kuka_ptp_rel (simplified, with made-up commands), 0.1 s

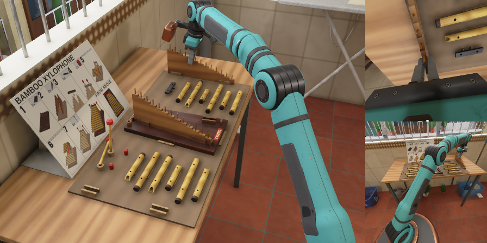R joints 60 41 51 6 83 -48, 586 -847 869, 14 -3 -99, 20 98 0, 10. Camera 432 609 1646, 10 -79 -60, -99 -13 0

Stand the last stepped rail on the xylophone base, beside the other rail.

PTP_REL {A1 0.01, A2 0.01, A3 -0.14, A4 0.00, A5 0.13, A6 0.00}
GRIP(0.0)
